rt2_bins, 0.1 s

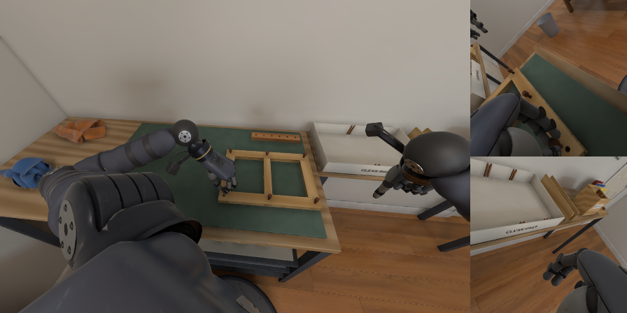R 569 -65 171, 0 0 -100, 94 -34 0, 57, tips 15 10 124, 24 82 125, 7 83 125, -10 41 66, -22 39 59. L 296 300 78, 0 0 -100, -42 91 0, 6, tips 15 -36 124, 24 -57 125, 6 -57 125, -10 -42 56, -22 -42 51. Base. Camera 107 56 561, 49 48 -73, 70 -71 0

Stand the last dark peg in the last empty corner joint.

0 128 128 128 128 128 128 103 128 128 128 128 128 128 128 128 128 128 128 128 128 128 128 128 128 126 128 129 128 255 128 128 128 128 128 128 128 128 128 128 128 128 128 128 128 128 128 128
